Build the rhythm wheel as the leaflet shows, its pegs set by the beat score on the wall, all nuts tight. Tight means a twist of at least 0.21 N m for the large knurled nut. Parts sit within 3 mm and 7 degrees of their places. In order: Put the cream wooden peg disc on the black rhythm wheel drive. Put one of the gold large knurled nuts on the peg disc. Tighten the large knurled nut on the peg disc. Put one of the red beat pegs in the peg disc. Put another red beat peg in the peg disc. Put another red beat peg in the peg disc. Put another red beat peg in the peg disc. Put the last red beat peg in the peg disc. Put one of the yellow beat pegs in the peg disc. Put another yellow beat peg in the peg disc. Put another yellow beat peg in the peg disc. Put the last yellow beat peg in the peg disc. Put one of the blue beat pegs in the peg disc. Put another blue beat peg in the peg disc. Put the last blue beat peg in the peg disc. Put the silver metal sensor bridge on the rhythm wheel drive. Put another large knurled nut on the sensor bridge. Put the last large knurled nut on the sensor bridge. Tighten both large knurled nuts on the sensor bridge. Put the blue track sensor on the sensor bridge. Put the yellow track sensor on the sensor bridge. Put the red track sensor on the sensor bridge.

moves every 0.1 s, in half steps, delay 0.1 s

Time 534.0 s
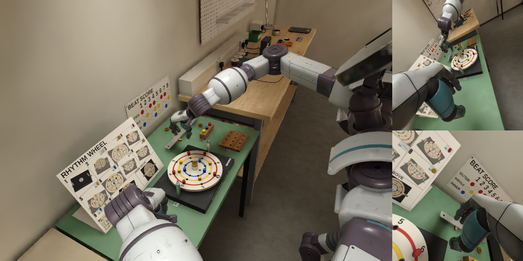C536 R476702517505599515418496558048t521523653i534592655m509591654e592620546 L464680371500600500494500400042t522473653i534411654m509411654e525627255

R493520610487492506500t500501500i500499500m500499500e557514526
R494528607486490504500t500504500i500497500m500498500e546518521
R495532605486490504500t499498500i500502500m500501500e540522518
R495538596489492505500i500501500m500501500e529524512
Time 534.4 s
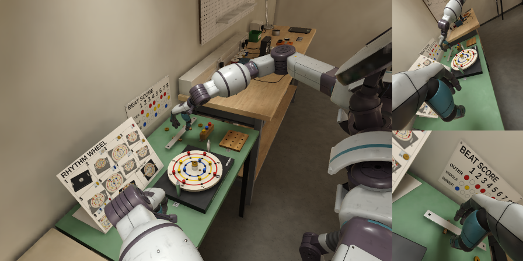C536 R475706539503600507415499552042t522527653i534589655m509590654e603623552 L464681371500600500494500400042t522473653i534411654m509411654e525626255

R494542581489494505500t500499500e520524507
R497550558493494503500e507526501
R497548534
R497534514
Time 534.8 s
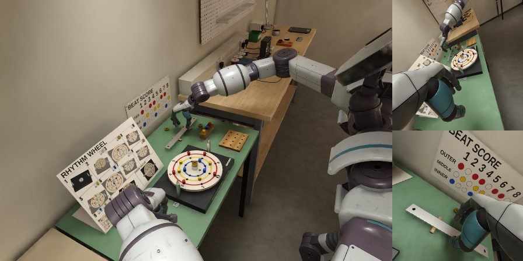C536 R475715554501600500413500548044t521526653i533590655m509591654e607628553 L464680371500600500494500400042t522473653i534411654m509411654e525627255

R499526503
R498512501
hold
hold
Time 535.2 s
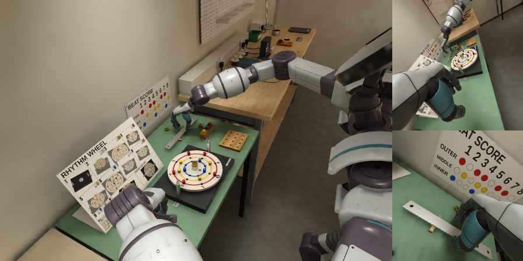C536 R474719555500600500413500548044t521526653i533590655m509591654e607631553 L464680371500600500494500400042t522473653i534411654m509411654e525626255

hold
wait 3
R499514498
R497528497
R497536497
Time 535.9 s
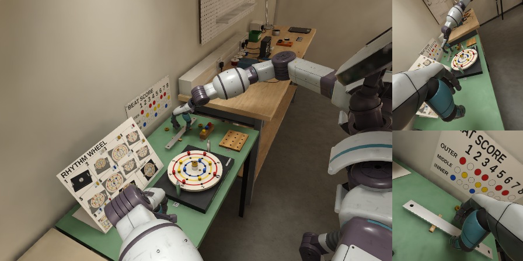C536 R474721555500600500413500548044t521526653i533590655m509591654e607631552 L464680371500600500494500400042t522473653i534411654m509411654e525626255

R497530499500502500500
R500522500
R500514500
R500506500
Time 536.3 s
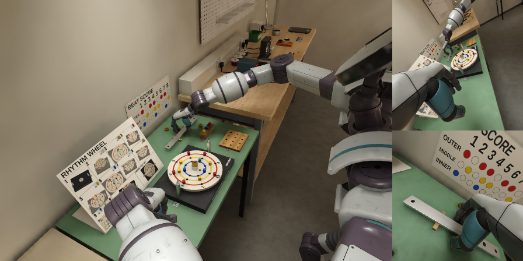C536 R474727555500600500413500549044t521526653i533590655m509591654e605635552 L464680371500600500494500400042t522473653i534411654m509411654e525626255

Re498494501
hold
hold
hold
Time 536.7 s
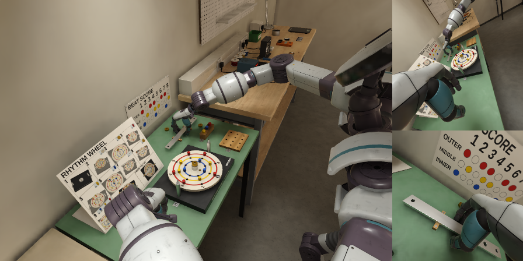C536 R474727554500600500413500549044t521526653i533590655m509591654e605635552 L464680371500600500494500400042t522473653i534411654m509411654e525627255

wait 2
Rt500503500i500497500m500497500
Rt500505500i500495500m500496500
Rm500496500
Rt500504500i500495500m500496500
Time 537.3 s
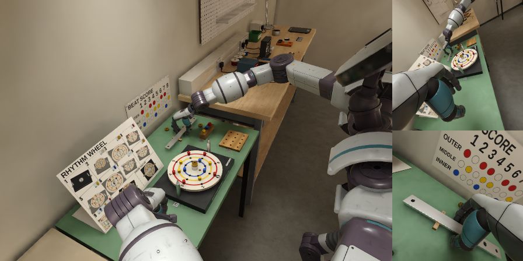C536 R474727554500600500413500549038t522529653i533587655m509588654e605634552 L464680371500600500494500400042t522473653i534411654m509411654e525627255

Rt500503500i500495500m500496500
Rt500503500i500495500m500496500
Rt500504500i501500500m500496500
Rt500504500i500502500m500496500
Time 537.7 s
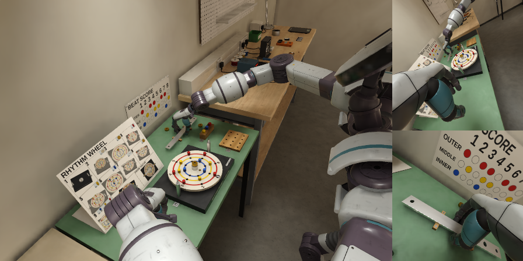C536 R474727554500600500413500549029t522533653i534582655m509583654e605634552 L464680371500600500494500400042t522473653i534411654m509411654e525627255

Rt500499500i500502500m500499500
Rt501510498i499493499m500496499
Rt502521494i498487497m500490496
Rt503531489i498483495m499486494
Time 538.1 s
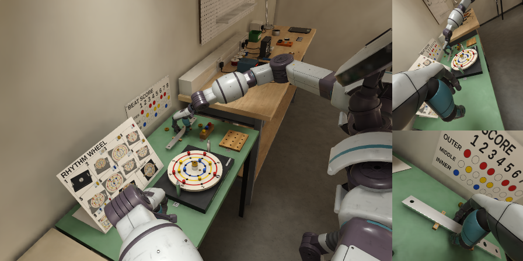C536 R474727554500600500413500549026t522535653i534581654m509582654e605634552 L464680371500600500494500400042t522473653i534411654m509411654e525627255

R500498500
R500494500i498484495m499485494
R500486500
R500476500
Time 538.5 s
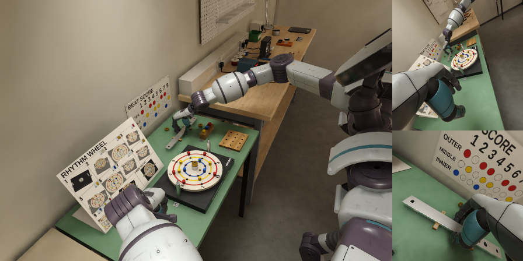C536 R474727554500600500413500549024t522536653i533580654m509581654e605634552 L464680371500600500494500400042t522473653i534411654m509411654e525627255

R502468490
R506460473
R510456452
R514456435e509476505
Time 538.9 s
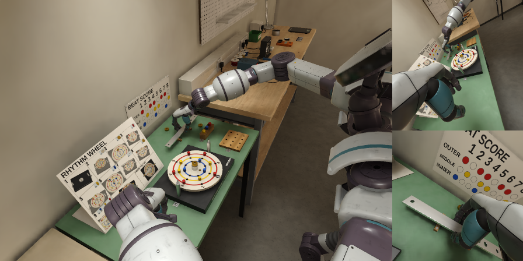C536 R474720551500600500413500549024t522536653i533580654m509581654e606632552 L464680371500600500494500400042t522473653i534411654m509411654e525627255

R517460419e506476504
R520460409e501478502
R521462402e500484500
R523462401e495484498
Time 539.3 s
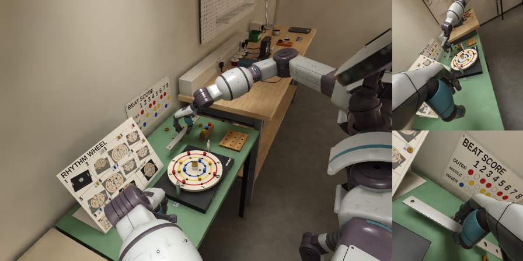C536 R478712534500600501413499549024t522536653i533580654m509581654e608628553 L464680371500600500494500400042t522473653i534411654m509411654e525627255

R522462399e490484498
R522466399e485486496
R520466400e476486491
R520466400e474484490
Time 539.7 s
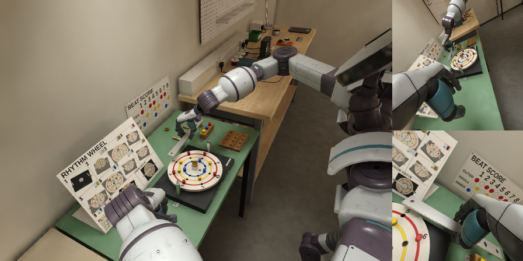C536 R482705514499600500413499549024t522536653i533580654m509581654e607625553 L464680371500600500494500400042t522473653i534411654m509411654e525627255

R524472398499498498500e468488486
R523472396e465490485
R521470397e459488481
R522476399e456490480
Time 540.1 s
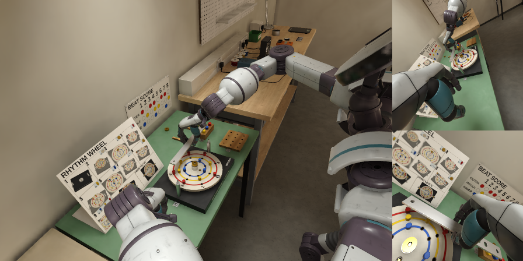C536 R487699493499600500413499549024t522536653i533580654m509581654e601623551 L464680371500600500494500400042t522473653i534411654m509411654e525627255

R520480404e456492478
R519484411e455494476
R516492426e459498476
R512504442e465504478
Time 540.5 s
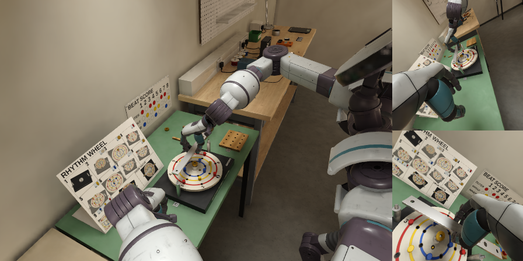C536 R491695474500600500413500549024t522536653i533580654m509581654e592621546 L464680371500600500494500400042t522473653i534411654m509411654e525627255

R507510465500500500500e476508484
R504514485e488506492
R501510497
hold
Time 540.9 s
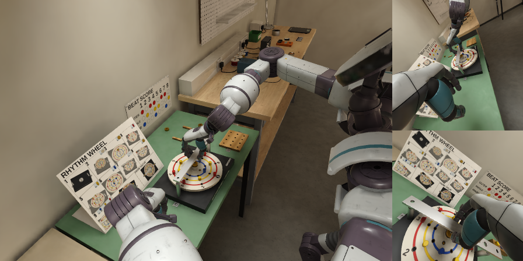C536 R492697468500600500413500549024t522536653i533580654m509581654e587622543 L464680371500600500494500400042t522473653i534411654m509411654e525627255

hold
hold
hold
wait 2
R497498499498502501500
